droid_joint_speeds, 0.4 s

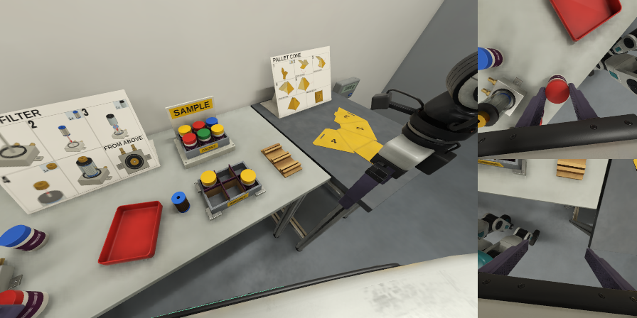R joints 82 89 -67 135 -79 101 29, 290 -349 179, 0 0 -100, 32 -95 0, 128. L joints 106 117 -103 138 86 -96 -4, 218 432 106, 0 0 -100, -45 -90 0, 50. Torso joints 399. Base. Camera 147 -14 516, 65 -12 -75, -18 -98 0

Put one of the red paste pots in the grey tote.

[0.01, 0.00, 0.01, 0.00, 0.01, 0.01, 0.00, 0.00, 0.07, -0.88, 0.24, -0.13, 0.41, -0.09, 0.74, 0.68, -0.003, 0.000, 0.000, 0.000]
